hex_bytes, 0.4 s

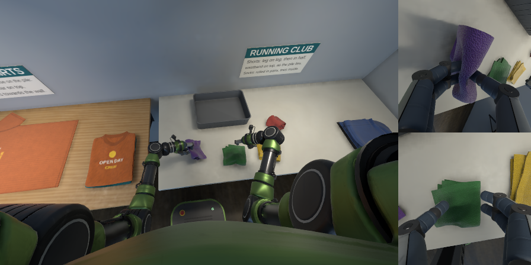R 268 847 390, -3 97 24, 100 4 -5, 51, tips 0 -35 146, 12 34 147, -12 34 147. L -56 886 372, 52 83 22, 76 -56 32, 4, tips 0 12 143, 12 -9 144, -12 -9 144. Base. Camera 1775, 0 87 48, 100 0 0

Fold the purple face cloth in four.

8008008008008008009888008008008008008008008008008015B98176D88127F2FFF8007F47FD800800800800800800800800800
